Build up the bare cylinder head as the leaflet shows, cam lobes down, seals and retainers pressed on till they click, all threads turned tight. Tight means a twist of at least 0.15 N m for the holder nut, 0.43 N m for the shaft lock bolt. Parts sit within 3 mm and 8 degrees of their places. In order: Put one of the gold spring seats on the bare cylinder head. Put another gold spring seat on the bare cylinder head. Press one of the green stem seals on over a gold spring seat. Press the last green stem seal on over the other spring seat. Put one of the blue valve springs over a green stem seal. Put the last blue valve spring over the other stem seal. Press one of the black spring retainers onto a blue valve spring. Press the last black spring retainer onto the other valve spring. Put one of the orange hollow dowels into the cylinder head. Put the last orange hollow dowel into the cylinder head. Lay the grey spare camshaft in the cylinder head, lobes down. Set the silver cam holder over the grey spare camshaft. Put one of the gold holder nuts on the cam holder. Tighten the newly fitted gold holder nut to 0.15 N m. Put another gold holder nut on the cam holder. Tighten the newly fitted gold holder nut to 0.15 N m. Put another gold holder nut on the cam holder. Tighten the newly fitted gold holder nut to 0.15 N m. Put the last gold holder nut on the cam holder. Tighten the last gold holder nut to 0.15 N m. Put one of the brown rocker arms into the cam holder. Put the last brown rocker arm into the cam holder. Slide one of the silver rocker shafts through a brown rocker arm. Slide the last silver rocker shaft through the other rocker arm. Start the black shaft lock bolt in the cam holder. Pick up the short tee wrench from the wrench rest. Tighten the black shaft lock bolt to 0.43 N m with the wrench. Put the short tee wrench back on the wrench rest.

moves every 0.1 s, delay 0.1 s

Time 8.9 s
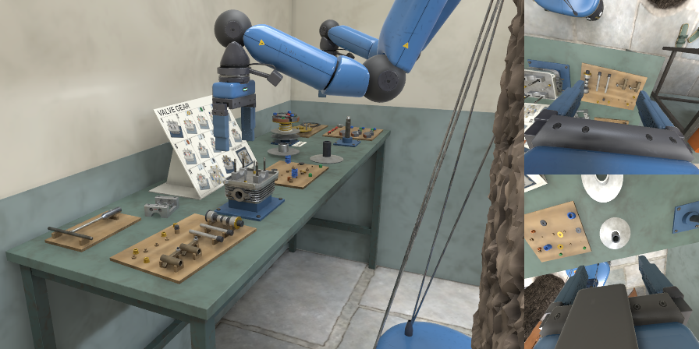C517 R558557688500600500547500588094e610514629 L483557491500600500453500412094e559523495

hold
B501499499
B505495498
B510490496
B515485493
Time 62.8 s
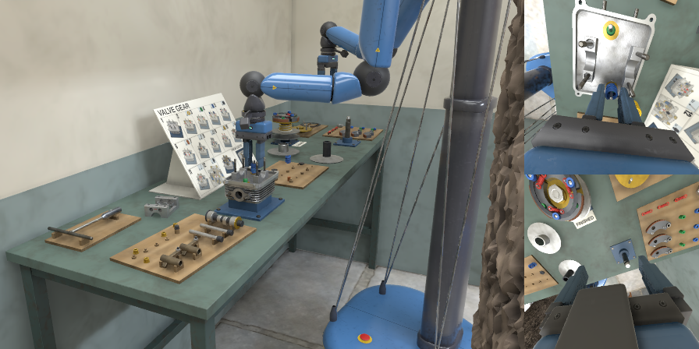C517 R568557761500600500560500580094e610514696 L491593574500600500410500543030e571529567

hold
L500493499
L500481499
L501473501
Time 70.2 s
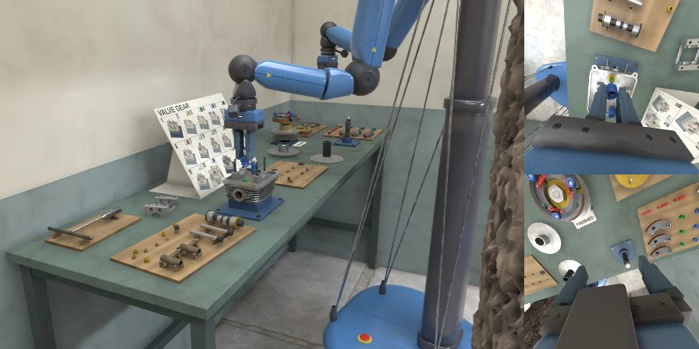C517 R568557761500600500560500580094e610514696 L485582551500600500410500543020e563529565

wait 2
L501500500
hold
L500500500
hold
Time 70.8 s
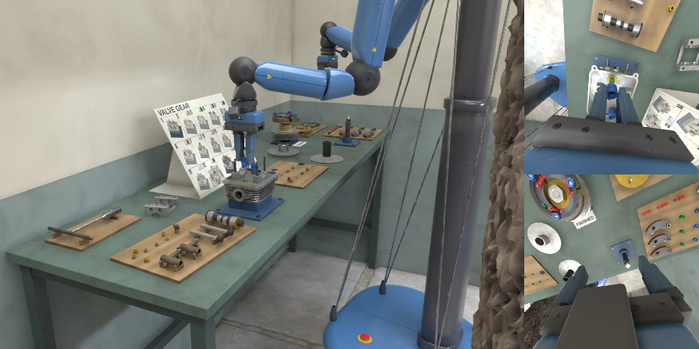C517 R568557761500600500560500580094e610514696 L485582551500600500410500543020e564529566

hold
L500506500
L500512501
L501516501
L501517500
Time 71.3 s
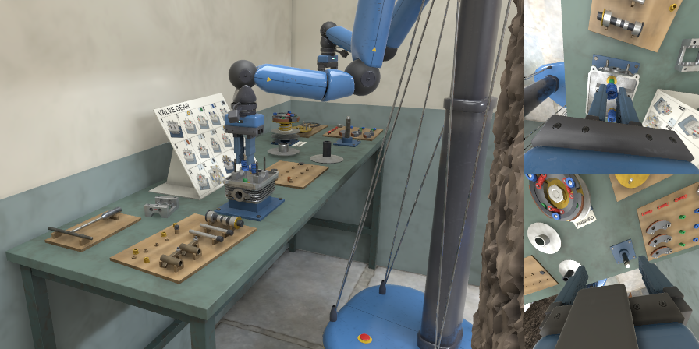C517 R568557761500600500560500580094e610514696 L485585551500600500410500543020e564529566

L500513500
L500508500
L500507500
L500507500
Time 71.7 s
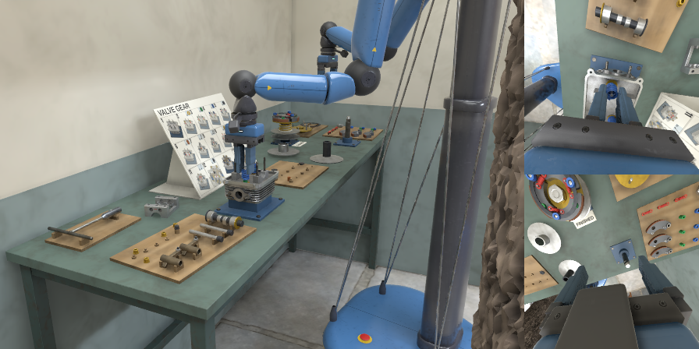C517 R568557761500600500560500580094e610514696 L485591551500600500410500543020e564529566

L500504499
hold
L500500500
hold
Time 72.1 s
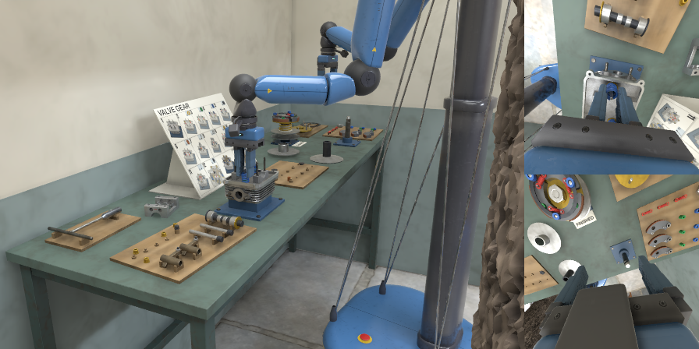C517 R568557761500600500560500580094e610514696 L485593551500600500410500543020e564529566

L500500500500500500510
hold
hold
hold
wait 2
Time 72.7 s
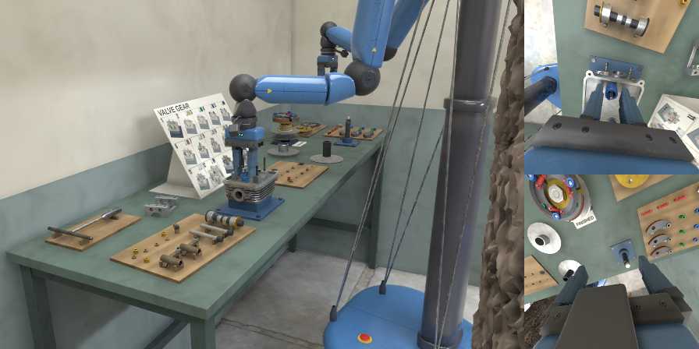C517 R568557761500600500560500580094e610514696 L485593551500600500410500543030e564529566

L500498500
L500486500
L501474501
L501471503
L502475507
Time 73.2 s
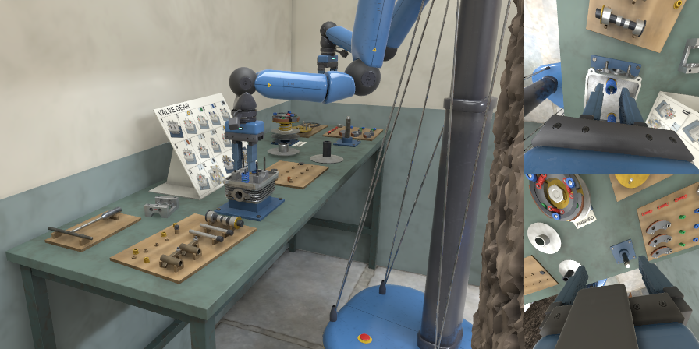C517 R568557761500600500560500580094e610514696 L485587551500600500410500543030e564529566

L504485518
L507494531
L510499546
L513501557
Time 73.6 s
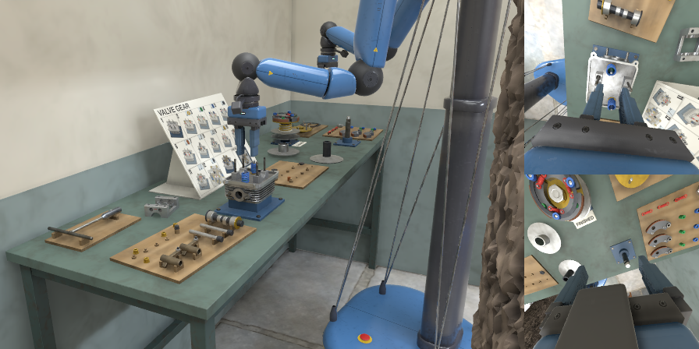C517 R568557761500600500560500580094e610514696 L487580559500600500410500543030e567529567

L514503562
L514507562
L514513561
L513519560
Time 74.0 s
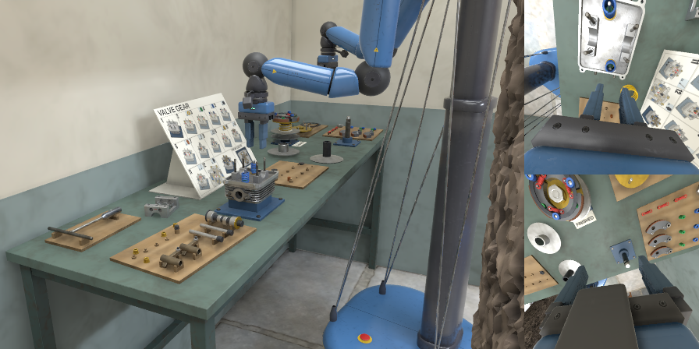C517 R568557762500600500560500580094e610514696 L493582586500600499410500543030e571529568

L512523559
L512525558
L513525558
L513525558
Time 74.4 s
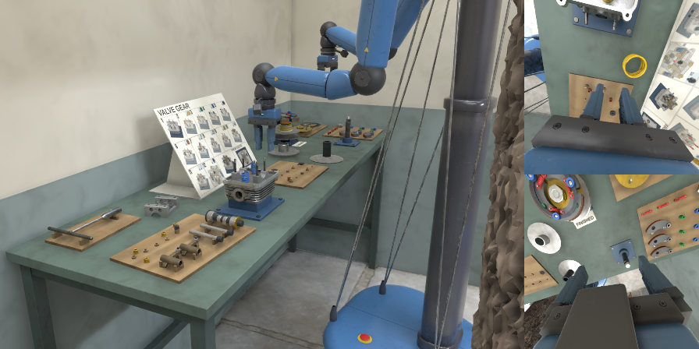C517 R568557761500600500560500580094e610514696 L500591611500600499410501543030e568529570

L512524557
L511524553
L509524542
L506524529
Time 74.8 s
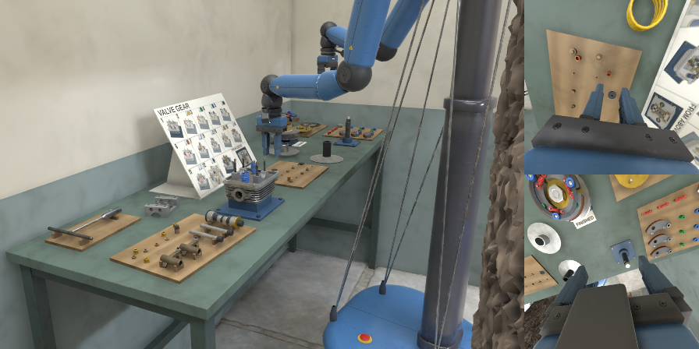C517 R568557762500600500560500580094e610514696 L506602636500600499410500543030e560528580

L503524515
L501522506
L500514501
L499505500
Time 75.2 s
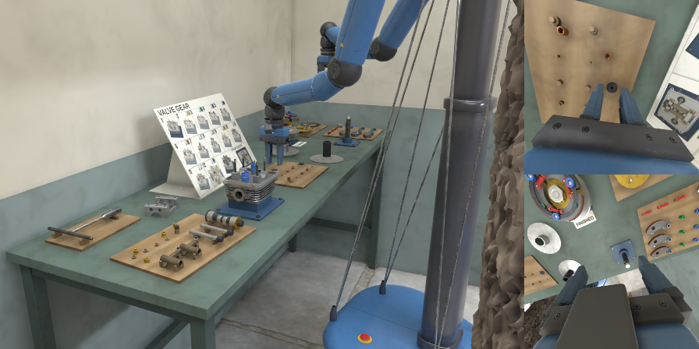C517 R568557762500600500560500580094e610514696 L507613644500600499410500543030e556525588

L499501500
hold
hold
hold
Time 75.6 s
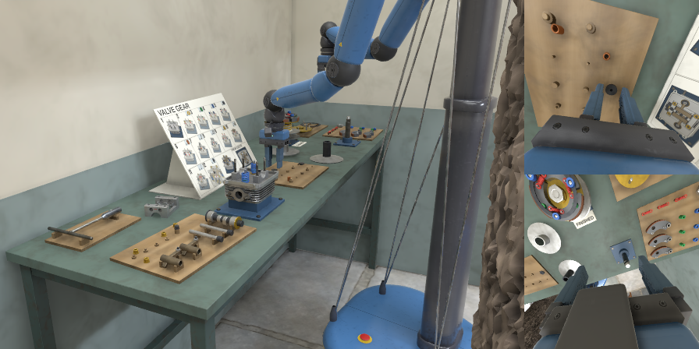C517 R568557762500600500560500580094e610514696 L507614644500600500410500543030e555525588

hold
L501504500
L501508499
L500507500
L500504500
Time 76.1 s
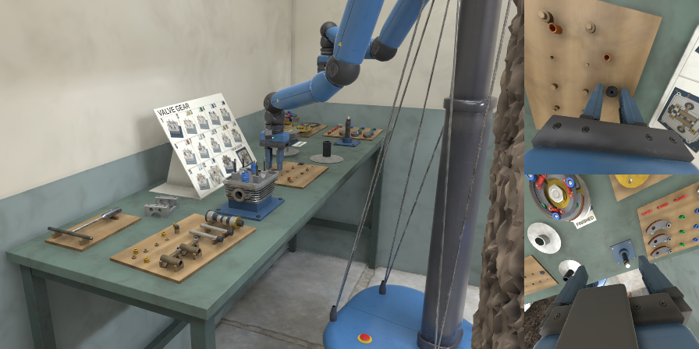C517 R568557761500600500560500580094e610514696 L508617644500600500410500543030e555525589

L500502500
hold
hold
L500500500500500500469
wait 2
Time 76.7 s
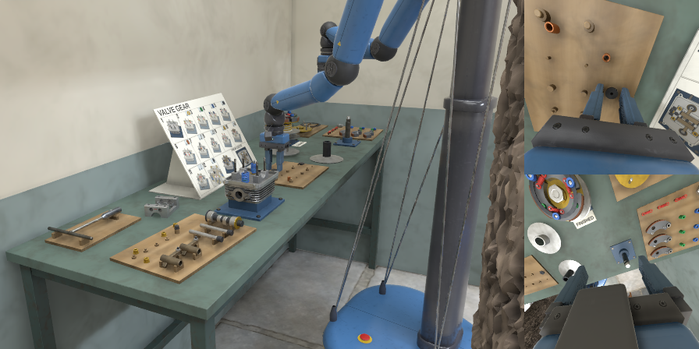C517 R568557761500600500560500580094e610514696 L507618644500600500410500543030e554525589

hold
hold
hold
L500497499
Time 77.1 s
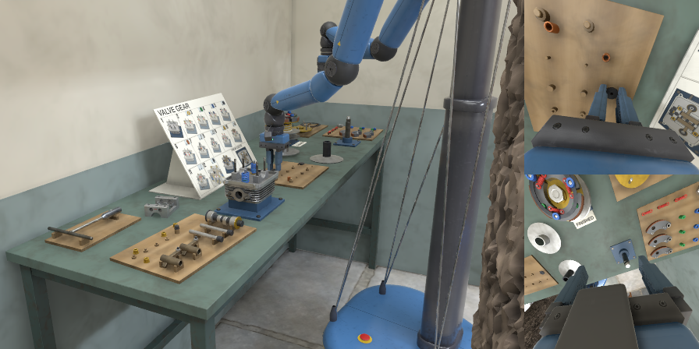C517 R568557762500600500560500580094e610514696 L507618644500600500410500543020e554525589

L500487499
L500476499
L500471496
L499471489
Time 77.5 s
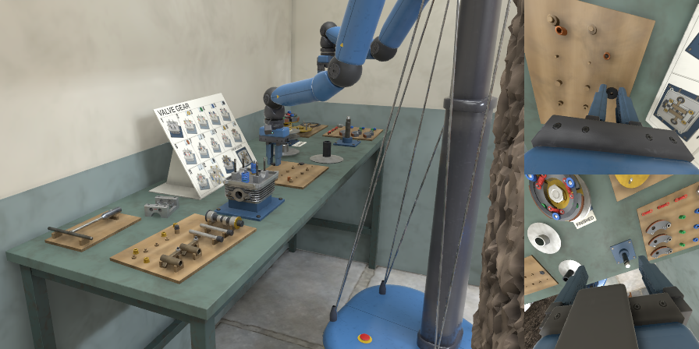C517 R568557762500600500560500580094e610514696 L507610644500600500410500543020e556526587

L495474478
L493478467
L491479457
L489478450
